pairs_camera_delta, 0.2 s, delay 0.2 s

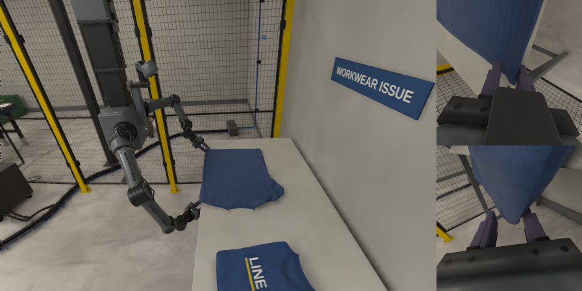R -110 390 1382, 51 -29 81, 86 22 -46, 44. L -97 33 1763, 71 61 34, -70 62 36, 30. Base. Camera 1713, -5 -87 -49

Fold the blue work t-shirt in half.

R: position x=+0 y=+0 z=+0 rotation rx=+0.0 ry=+0.2 rz=-0.4 grip=-39 | L: position x=+12 y=-5 z=-3 rotation rx=-0.1 ry=+0.9 rz=-1.6 grip=-10 | base forward=+0 left=+0 turn_left=+0.0
